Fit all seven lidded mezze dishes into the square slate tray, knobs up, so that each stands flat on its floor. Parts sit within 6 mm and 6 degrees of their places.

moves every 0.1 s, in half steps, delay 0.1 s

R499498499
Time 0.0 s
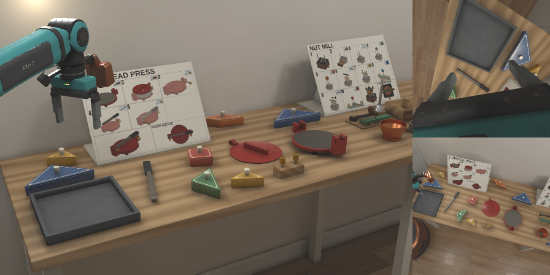C523 R411624559500600500409500540110

B502497500
B506488501
B512476502
B518465504
R504498496 B523456504
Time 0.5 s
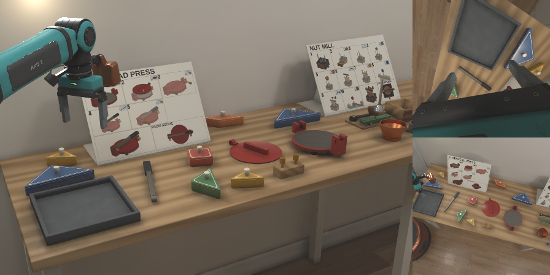C523 R420624560500600500408500540110

B527448505
B529444505
B530442506
B529444505
B527447505
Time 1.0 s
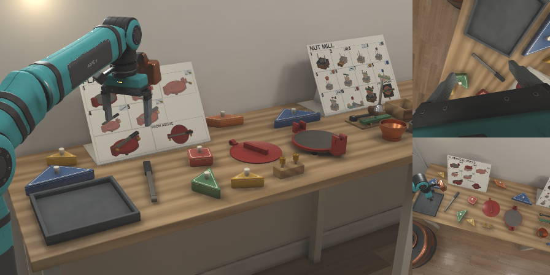C523 R450624563500600500408500538110

B523454504
B519463504
B514474502
B508485501
B504494500
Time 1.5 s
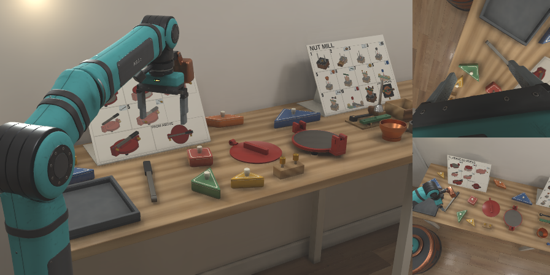C523 R468624565500600500407500537110

B505495501
B510491501
B516484502
B522479503
B528474504
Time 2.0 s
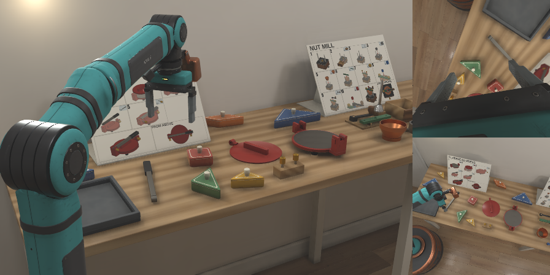C523 R475624569500600500407500537110

B532469504
B537465504
B541461505
B545458505
B547455505
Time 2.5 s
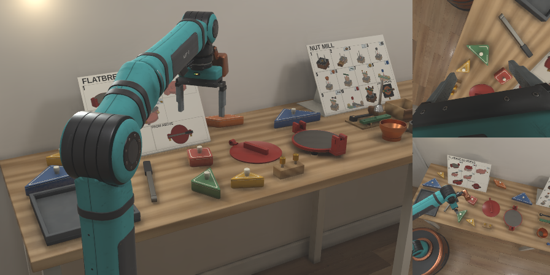C523 R497624582500600500406500535110

B550453506
B552451506
B553449506
B554449506
B554449506
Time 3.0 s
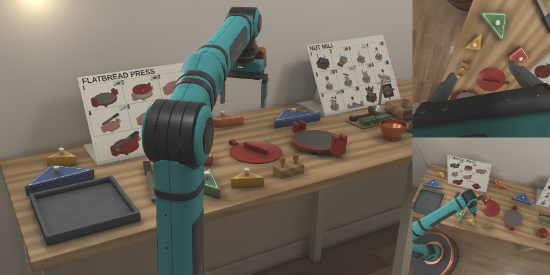C523 R528624599500600500406500533110

B553450506
B552451506
B550453506
B547455506
B544458505
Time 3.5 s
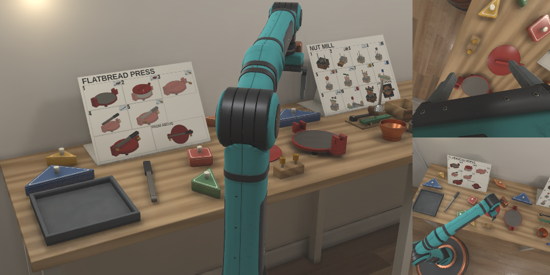C523 R557624617500600500405500531110

B540462505
B536466504
B531470504
B526475503
B521480502
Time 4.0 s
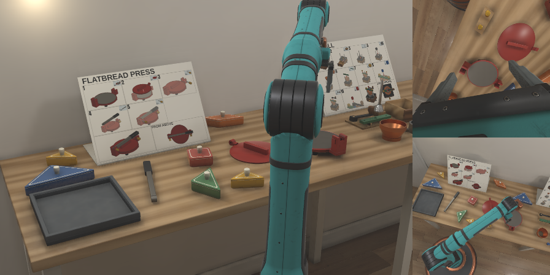C523 R577624630500600500404500530110

B516485502
B510491501
hold
hold
hold
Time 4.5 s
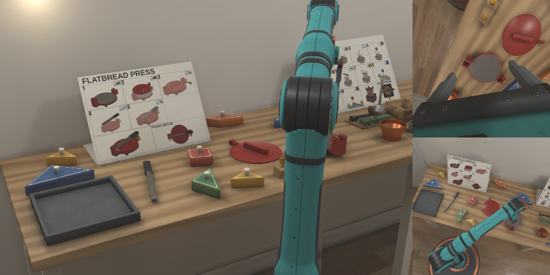C523 R582624633500600500404500529110

hold
hold
R498506527500488500460
R496512555500474500460
R495522586500462500460
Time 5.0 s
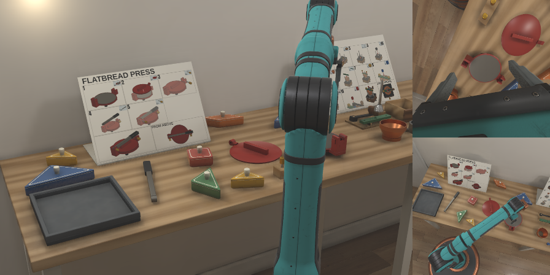C523 R582625636500600500403500524089

R496528602500454500460
R496530605500452500476
R496530607500450500500
R494532606501452501500
R494534606501452501500
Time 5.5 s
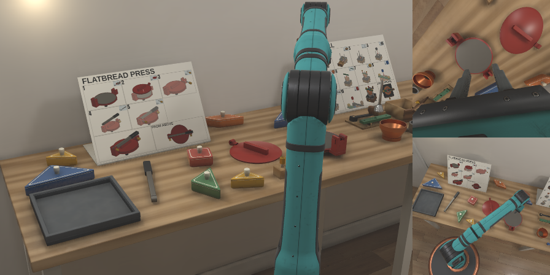C523 R581631658500600499400500491046

R494536606501452501500
R496536607500450500500
R494538606501450499500
R496540605501450499500
R494544603501452501500
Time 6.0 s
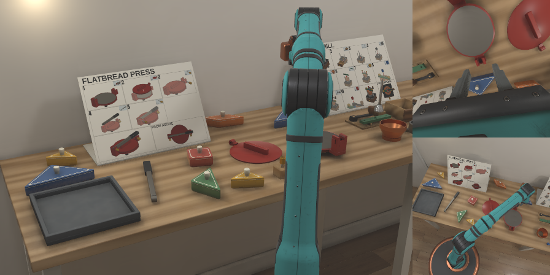C523 R580639680500600500410500457046

R496546602501452501500
R497550600501452501500
R496552599500450500500
R495556595500450500500
R495562592500450500500
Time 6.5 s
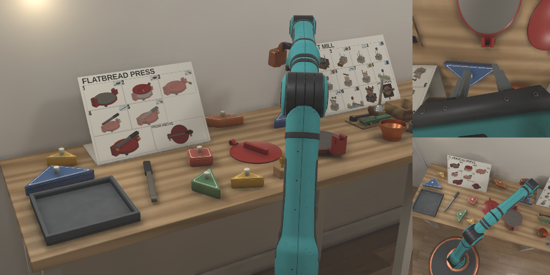C523 R579649701500600499430500428046

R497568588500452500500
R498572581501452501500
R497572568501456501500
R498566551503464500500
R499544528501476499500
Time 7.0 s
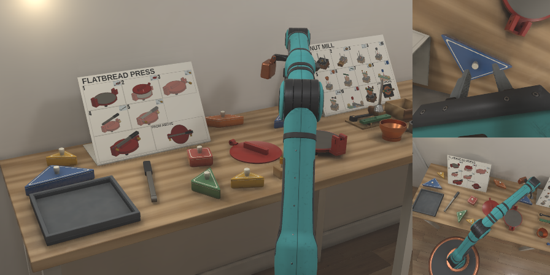C523 R578664717500600499457499410046

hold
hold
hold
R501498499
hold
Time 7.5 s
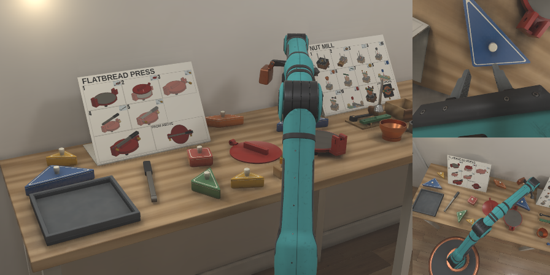C523 R578667719500600500462500408046

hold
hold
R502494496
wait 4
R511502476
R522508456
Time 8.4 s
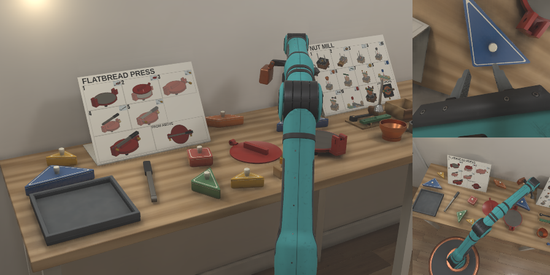C523 R578667718500600500462500408046

R529520435
R531530430
R523540449
R513542469
R505530490
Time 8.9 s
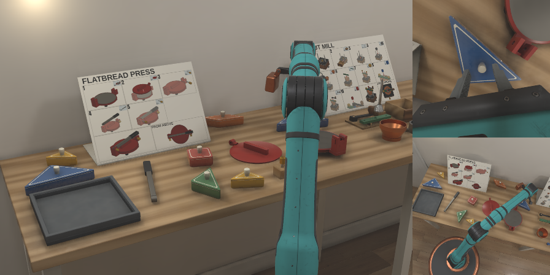C523 R583674707500600500462500408046

hold
R500502497
R500498497501500501460
R500498497501500501460
R500498497500500500460
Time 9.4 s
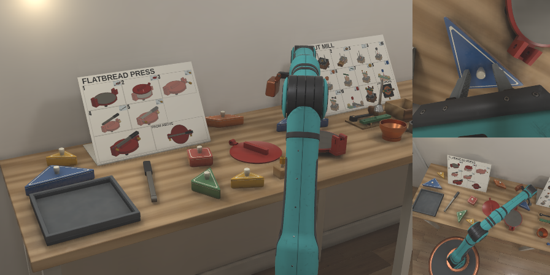C523 R583676707500600500462500408046

hold
hold
R501496499500500500460
hold
hold
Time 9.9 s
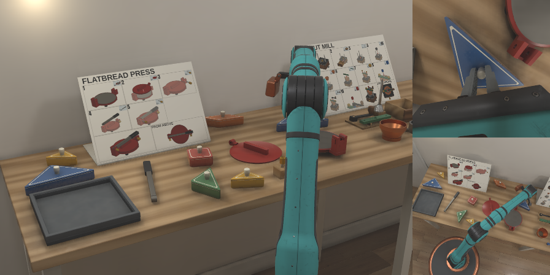C523 R583676707500600500462500408017

hold
R500496497
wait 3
R500464497
R499430496
R492392491501504501500
R481372479501510501500
R455384460500516500500
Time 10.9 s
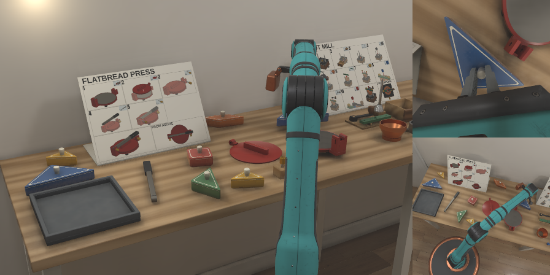C523 R583666707500600500461500408017

R429406435500518500500
R406436416500520500500
R395458407500520500500
R391476402500522500500
R388488402500522500500
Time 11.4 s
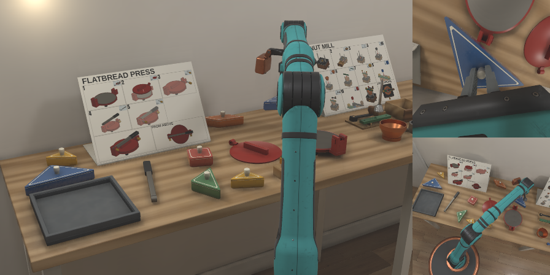C523 R567650693500600500449500414017

R386494401500522500500
R388494399501522501500
R389494401500522503500
R389494401500522503500
R389494401499522501500
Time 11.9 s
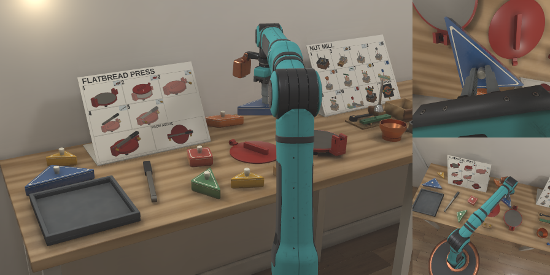C523 R543650673500600500436500423017

R389496401500520500500
R389496401500520500500
R389494401500522500500
R388494399500522503500
R388494399500522503500
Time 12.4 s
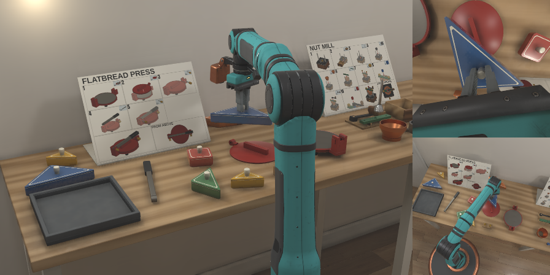C523 R521650653501600500425501434017

R388494399500522503500
R389494401500522500500
R389496401500522500500
R388494402500520500500
R389496401499520501500
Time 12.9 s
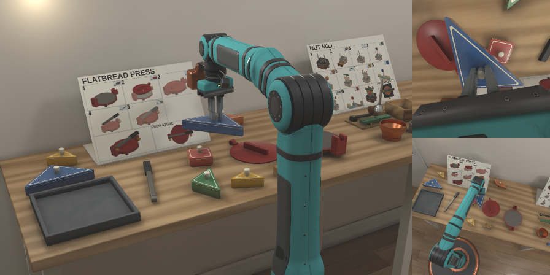C523 R498650633501600500415501447017

R386494401500522503500
R388496399499522501500
R388494399501522501500
R388494402500522500500
R388494402500522500500
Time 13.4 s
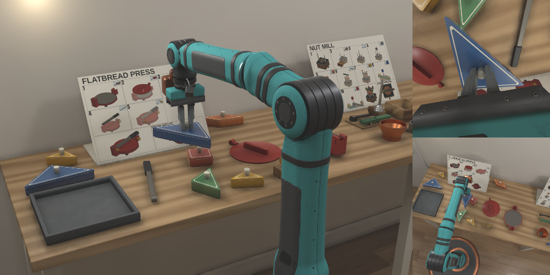C523 R475650613500600500408501460017

R388496402499522501500
R386494401499520501500
R388494399500520503500
R386494401500522503500
R386496401499522501500
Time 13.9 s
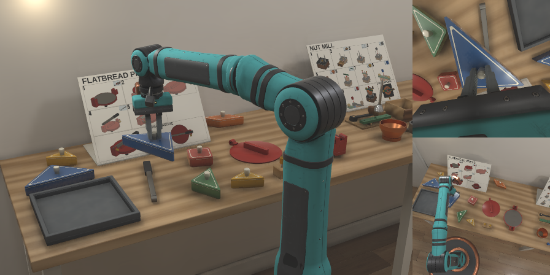C523 R452650593500600500403501475017

R386496401499522501500
R386496401500522500500
R386494401500522500500
R386494401500522500500
R386496401499520501500
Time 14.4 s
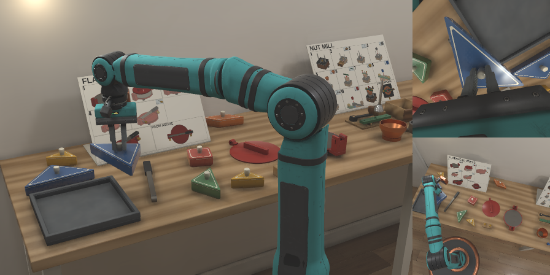C523 R429650574501600501400501491017

R386498401499520501500
R386498401499522501500
R386506401499522501500
R389516404499522501500
R404544417500520500500
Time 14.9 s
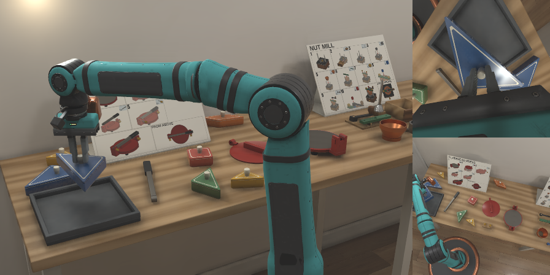C523 R406651554500600500400500506017

R425568433500518500500
R452584457
R477580478
R492556491
hold
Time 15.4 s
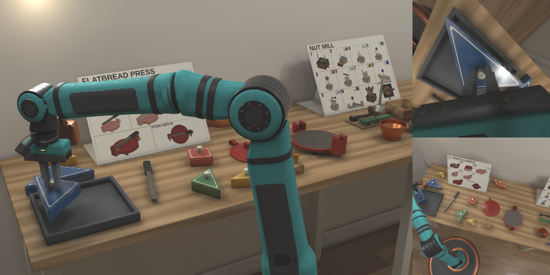C523 R393665543500600500401500516017

hold
hold
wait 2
R503498497
R503500494
R503504494
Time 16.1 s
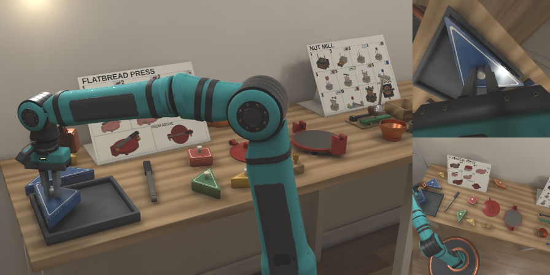C523 R393668543500600500401500516017

R502508496
R500510497
R500510497
R500510497
R500510497
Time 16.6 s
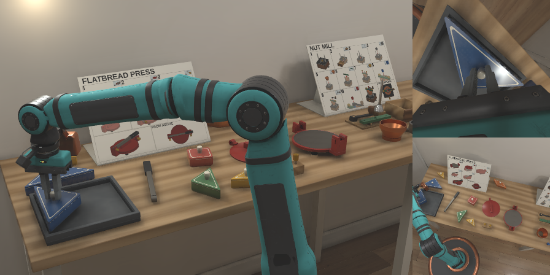C523 R393670543500600500401500516017

R500510497
R500508497
R500506497
R500504497
hold
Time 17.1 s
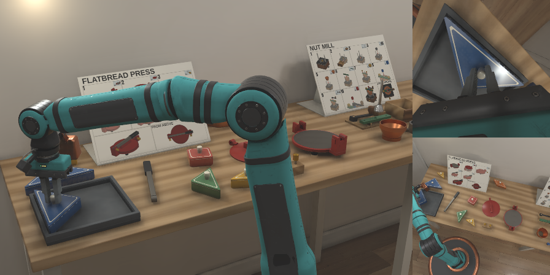C523 R393673543500600500401500515018

hold
R500500497500500500529
hold
hold
hold
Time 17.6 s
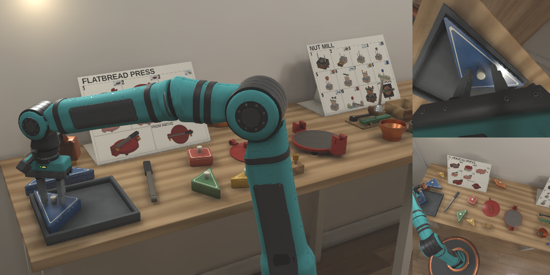C523 R393673543500600500401500515047

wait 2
R501468499500496500500
R501440504500492500500
R495418530501480501500
R486416559501470501500
R477432592500460500500
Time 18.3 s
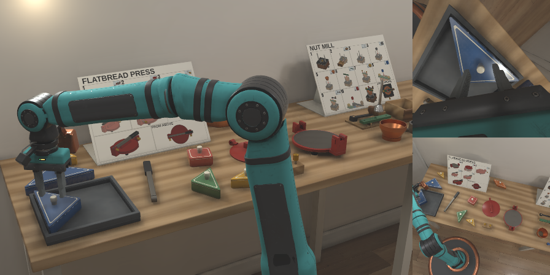C523 R392665545500600500400500509047

R471452614500456500500
R470474626500456500500
R469486629500456500500
R471498630500456500500
R469506629501454501500
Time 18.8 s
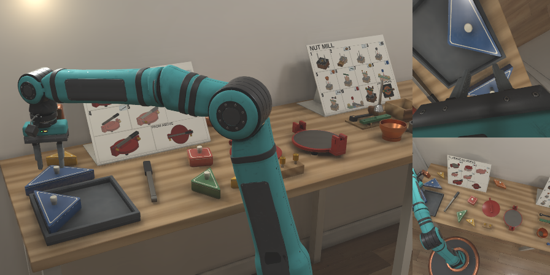C523 R386657569500600500402500479047

R471520625501456501500
R473534615501458501500
R480548587501464501500
R488554558501470501500
R495538527503480500500
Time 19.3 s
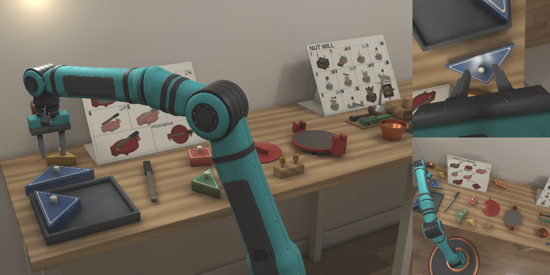C523 R381663592500600499413499451047

hold
hold
R501498499500500500500
R501498499
hold
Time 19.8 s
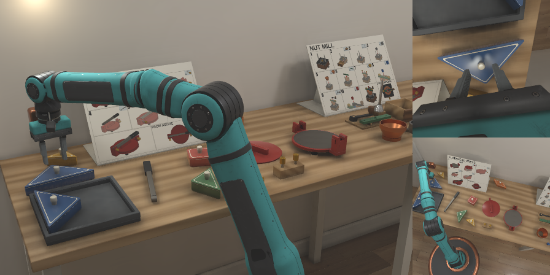C523 R380667594500600500416500445047

R500508497
R500528497
R500544497
R500550497
R501538499
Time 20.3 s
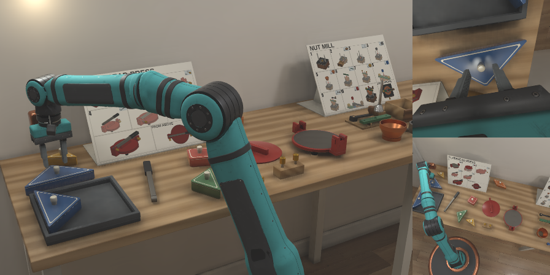C523 R380672594500600500416500445047

hold
hold
hold
R500498497500500500460
R500498497500500500460
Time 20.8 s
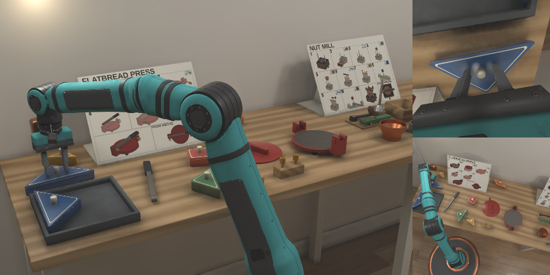C523 R380676594500600500416500445047

R500498497500500500460
R500496497500500500479
hold
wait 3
R503466497
R503434497
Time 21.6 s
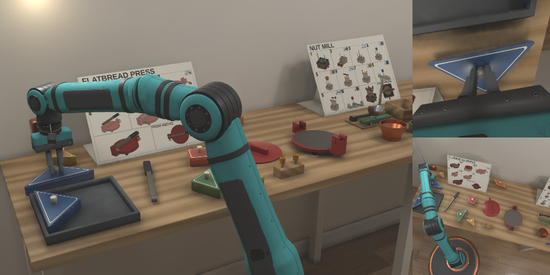C523 R380676594500600500416500445017

R507396490501500501500
R515376478
R533382450501502501500
R551404423500504500500
R568436399
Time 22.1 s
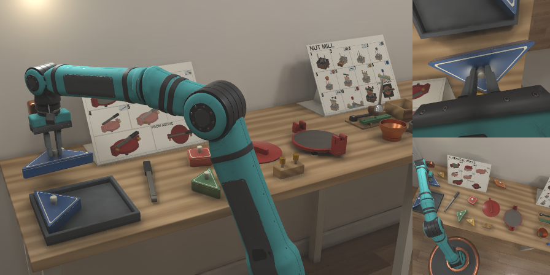C523 R383657590500600500416500446017

R577458386500504500500
R578476379500504500500
R580486377500504500500
R580494377
R581496379500504500500
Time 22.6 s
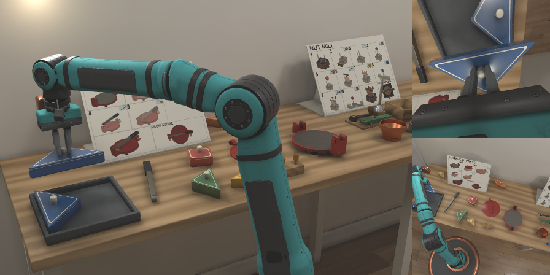C523 R398650567500600500414500448017

R581500379
R581508379500504500500
R577526386
R568544397499504499500
R548558428
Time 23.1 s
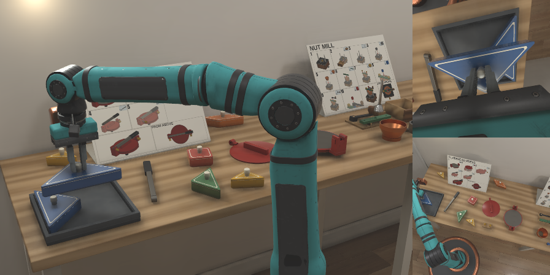C523 R414653543499600501413500450017

R527564459
R512548483
hold
hold
hold
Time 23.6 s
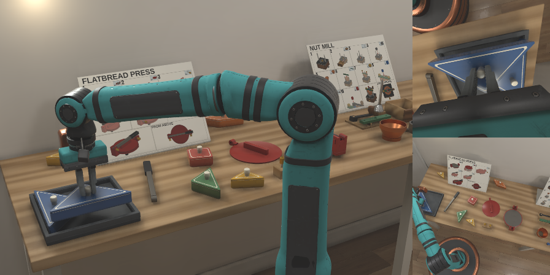C523 R419663536500600500413500451017

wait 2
R500498497
hold
R500502497
R500506497
R501510499
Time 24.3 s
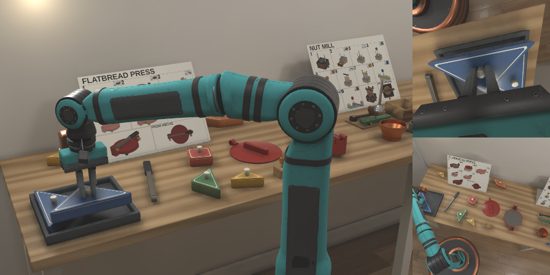C523 R419664536500600500413500451017

R501512499
R501510499
R500510497
R499510496
R499512496
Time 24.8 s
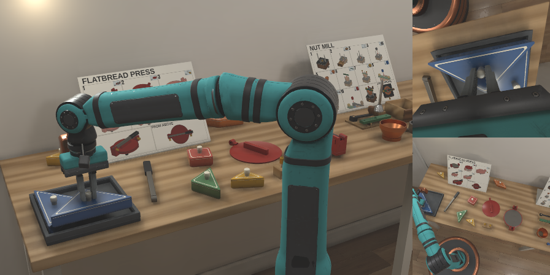C523 R418667536500600500413500451017

R499512496
R499510496
R500510494
R500510494
R499510496
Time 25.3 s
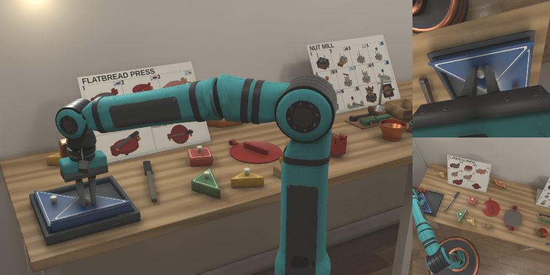C523 R418670536500600500413500451017

R499510496
R499510496
R500508497
R500506497
hold
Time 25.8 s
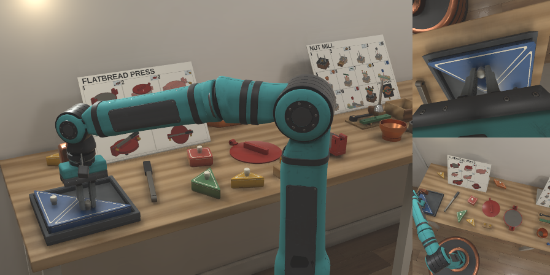C523 R418673535500600500413500451017

hold
R501498499501500501529
R501500499
hold
R502500496500500500500
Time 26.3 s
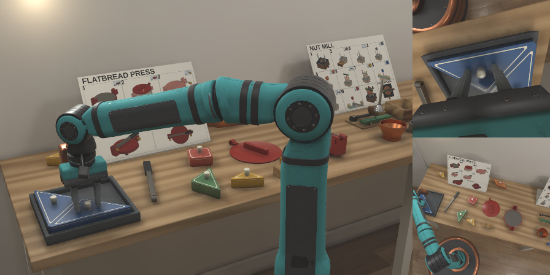C523 R418673535500600500413500451047

hold
hold
R501498499
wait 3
R501468499
R507438502
R531416515
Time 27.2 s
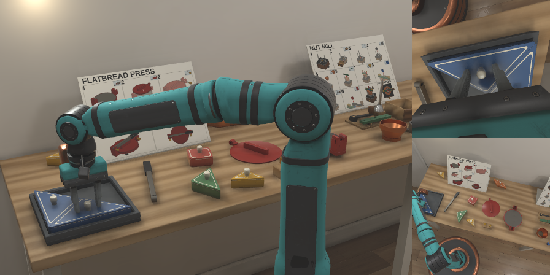C523 R418672535500600500413500451047

R560414532500498500500
R587432550
R607450562500496500500
R616472570
R620486571
